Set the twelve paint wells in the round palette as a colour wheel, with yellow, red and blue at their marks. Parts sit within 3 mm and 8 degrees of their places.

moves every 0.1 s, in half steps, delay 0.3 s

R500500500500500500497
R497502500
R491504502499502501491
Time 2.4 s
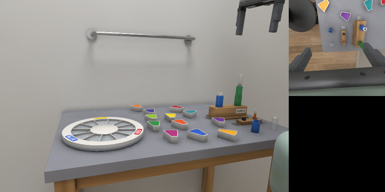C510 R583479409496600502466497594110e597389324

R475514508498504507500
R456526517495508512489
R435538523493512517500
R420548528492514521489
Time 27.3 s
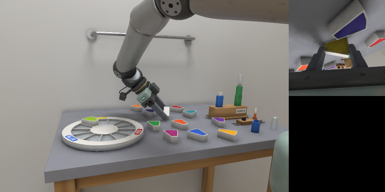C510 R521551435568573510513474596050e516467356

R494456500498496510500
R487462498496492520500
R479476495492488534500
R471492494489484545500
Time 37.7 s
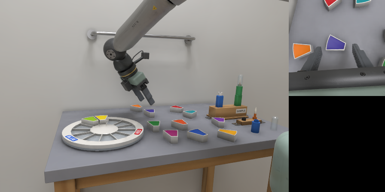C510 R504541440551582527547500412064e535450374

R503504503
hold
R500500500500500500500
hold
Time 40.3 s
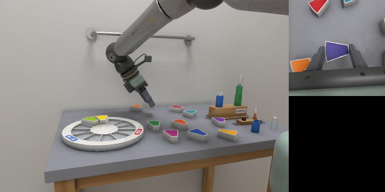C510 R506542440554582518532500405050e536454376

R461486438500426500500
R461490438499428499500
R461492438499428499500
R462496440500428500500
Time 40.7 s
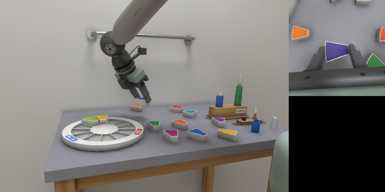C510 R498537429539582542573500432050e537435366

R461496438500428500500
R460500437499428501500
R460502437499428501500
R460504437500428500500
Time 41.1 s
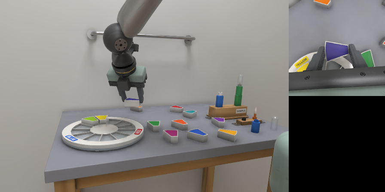C510 R489535415511582556598500482050e541422356

R461508438500428500500
R464510438500428500500
R463512437500426500500e521500530
R460516437499428501500
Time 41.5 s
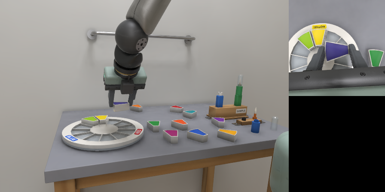C510 R480535401479582553593500538050e544415350

R462518440499430501500
R466518447500438500500
R474516459500450500500
R483514475499468501500
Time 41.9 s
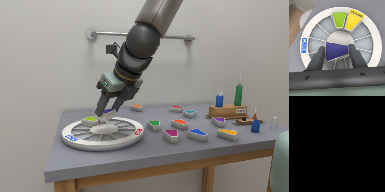C510 R471538386454582533558500581050e548415355

R491508490499486501500
hold
R497500500501498501500
hold
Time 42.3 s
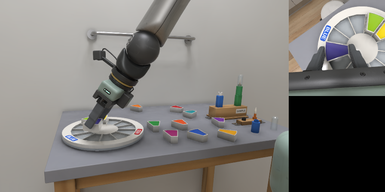C510 R466542377445583514524500597050e551420365

hold
R501506499
R503514500
R500520500
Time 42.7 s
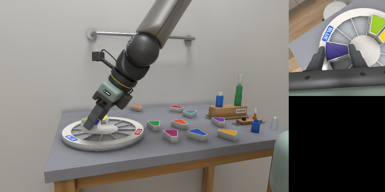C510 R465542376444582512521500598050e551421366

R500522500
R500520500
R500516500
R500512500
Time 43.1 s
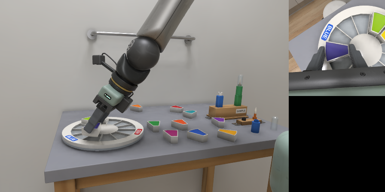C510 R465545376444582512522500598050e551423368

R500508500
R500504500
hold
hold
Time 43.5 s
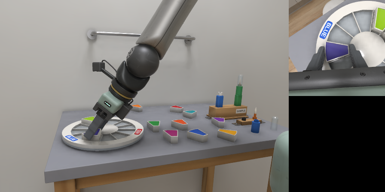C510 R465549376444582512522500598050e550427371

R500502500500500500514
hold
hold
hold
R500496500
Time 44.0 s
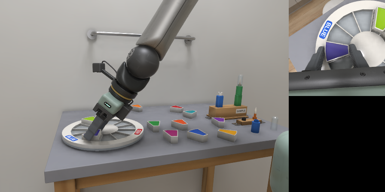C510 R465549376444582512522500598064e550427371

R500488500
R503478500
R508468500500498500500
R525464504500496500500
R548464508499492499500
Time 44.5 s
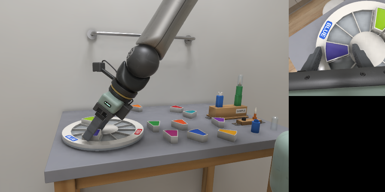C510 R465548376444582512522500598064e550426371

R572470511500488497500
R591478512500484497500
R603488513497482497500
R605496516499482496500
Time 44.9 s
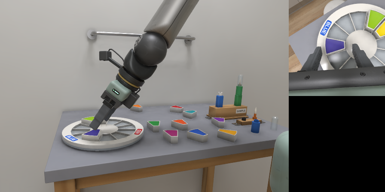C510 R471541377444582510518500598064e558419369

R605504516500482497500
R604514515499482499500
R596522514499484499500
R579526510500486497500
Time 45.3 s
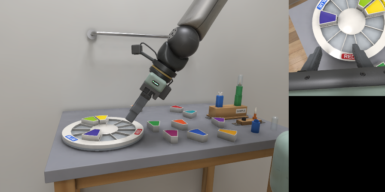C510 R493538380446584503506500600064e578415374

R558522508500490497500
R532516506
R513510502499498499500
hold
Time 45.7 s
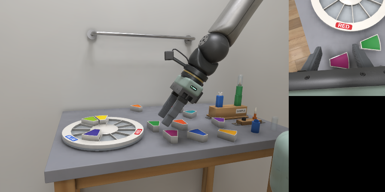C510 R514542383447585497493500600064e597418380

hold
hold
R500508500
R500518500
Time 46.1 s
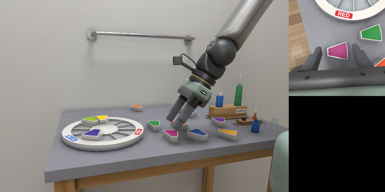C510 R519544383447585495491500600064e601420382

R500526500
R500528500
R500524500
R500516500
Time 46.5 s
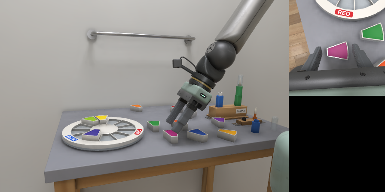C510 R519547383448585495491500600064e600421383

R500510500
R500506500500500500460
R501502501500500500460
R501500501500500500460
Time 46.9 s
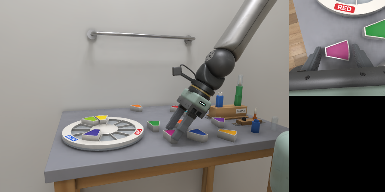C510 R519551383448585495491500600064e600426387

R500500500500500500490
R500498500500500500490
R500490500500500500490
R499478499
R497466500500504500500
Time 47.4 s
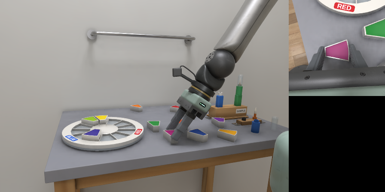C510 R519552384448585495491500600050e600426387

R494456500500510500500
R486456499500524500500
R477464499500542500500
R467476500501556501500e443464460
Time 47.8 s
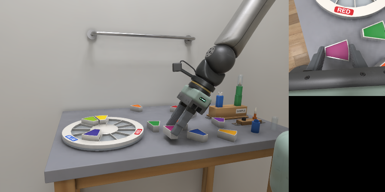C510 R519547384447585496492500600050e600422384

R465486499500566500500e422470460
R460492501500572500500e413478459
R463494501501574499500e409486458
R463494498501574499500
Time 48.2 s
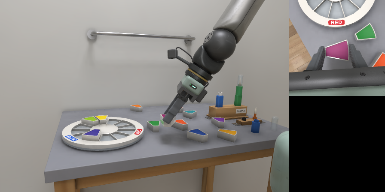C510 R514540383448585511522500598050e593413376

R463496498501572499500
R462498499501572499500
R462500499500572500500
R463502498500574500500
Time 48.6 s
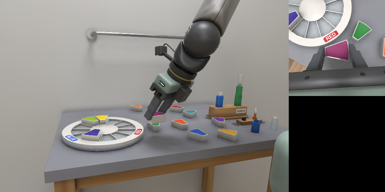C510 R505538383462585537571500571050e573410367

R465504497500574500500
R463506495500572500500e437550505
R465506497500572500500e440554508
R465508497500572500500e440558505
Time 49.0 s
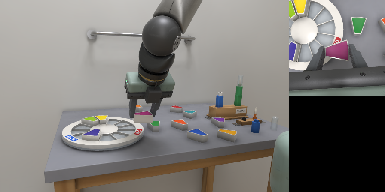C510 R497538383488585552598500522050e557415363

R465512497500570500500
R469514498500560500500
R475514499500548500500
R485510498500530500500
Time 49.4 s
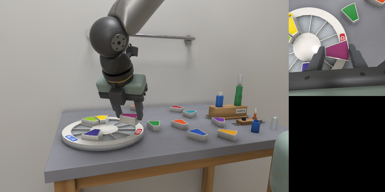C510 R489539383518585550594500466050e543427364

R492506500501514501500
R497502500
R500502500500500500500
hold
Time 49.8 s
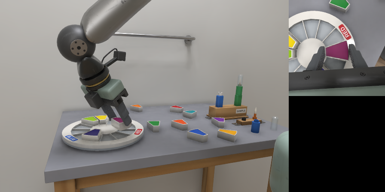C510 R483542382535585539575499434050e534437364

hold
R501506501
R501512501
R500518500
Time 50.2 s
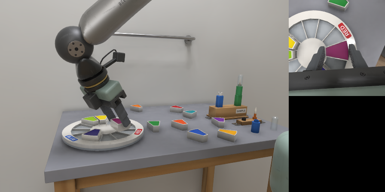C510 R483543382536585539574500432050e534438364

R499520501
R499520501
R500518500
R501514499
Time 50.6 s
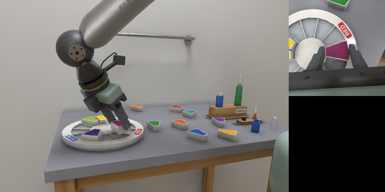C510 R483545382536585539574500433050e533439365

R500508500
R500504500
hold
hold
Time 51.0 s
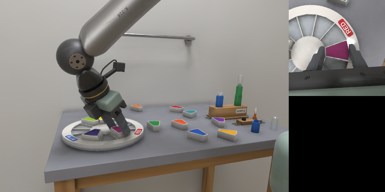C510 R483549382536585539574500433050e532442365

R500502500500500500514
hold
hold
hold
R500494500
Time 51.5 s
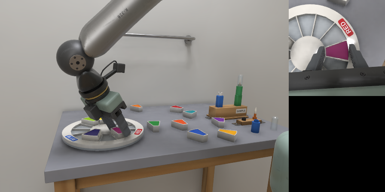C510 R483550382536585539574500433063e532442365

R500486500
R503478500
R508470500
R525464501500504500500
R551464506500508500500
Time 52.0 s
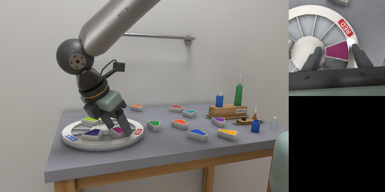C510 R483548382536585539574500433064e532441365

R576470507500510500500
R599478509500512500500e560446513
R610486509500512500500e564450512
R613494509499514499500e560454508
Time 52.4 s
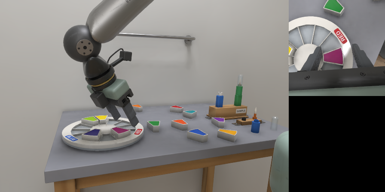C510 R489541383537585538572500430064e538434365

R610504509499514499500e556464506
R610514509500514500500e550472509
R601520509500512500500
R586524506499510499500
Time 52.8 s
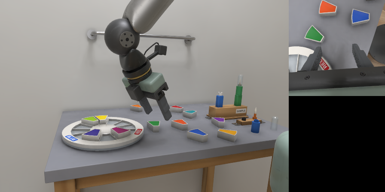C510 R513538384540585534565500424064e551422367

R561522505499508499500
R534514505
R514508501501502499500
hold
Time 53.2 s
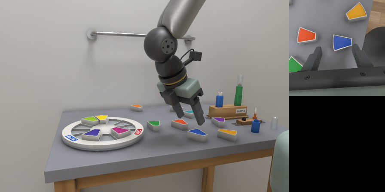C510 R535542386543585530558500419064e561417369

hold
hold
R499508501
R499518501
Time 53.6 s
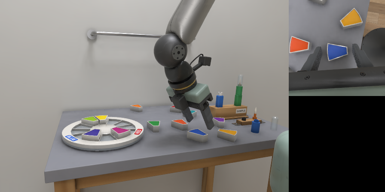C510 R540544386544585530556500417064e562417369

R500524500
R500528500
R500524500
R500518500
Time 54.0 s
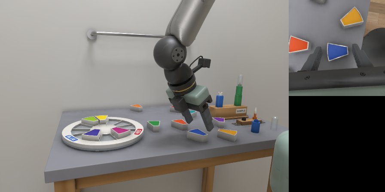C510 R540546386544585530556500417064e560419370

R500510500
R500506500499500501460
R500502500499500501460
R500500500500500500460
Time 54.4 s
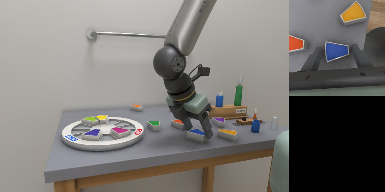C510 R540551386544585530556500417064e558422372

R499500499500500500490
R500498500500500500490
R500490500500500500490
R499478499
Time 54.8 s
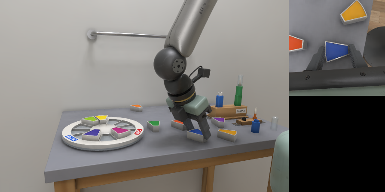C510 R540552387544585530556500417050e558423373

R494464500500496500500
R484454500500490500500e519472483
R460452498500476500500
R436454498500460500500
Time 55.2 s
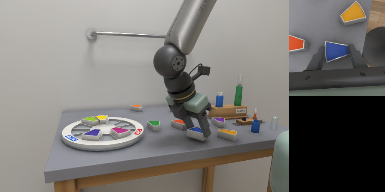C510 R540549386544585529556500417050e559421371

R412464495501444499500
R397476493500434500500
R389484492500430500500
R386486492500428500500e482508495
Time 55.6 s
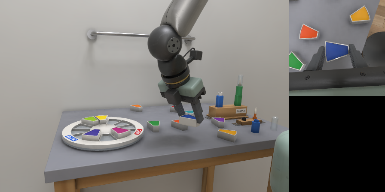C510 R531539386538585537570500429050e561415366

R386494492500428500500
R389500492500428503500
R387506491500428503500
R387510491499428501500
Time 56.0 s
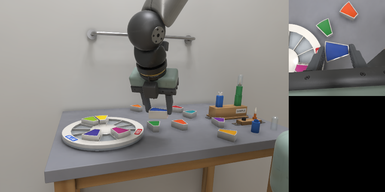C510 R507535385514585551597499475050e556415363

R387520491499428501500
R393524491500432503500
R407526492500440503500
R424524493499452501500e483542526
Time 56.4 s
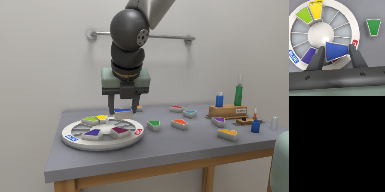C510 R482536383485585551596499529050e551420364

R452518497500470500500
R477512499500484500500
hold
R499502501
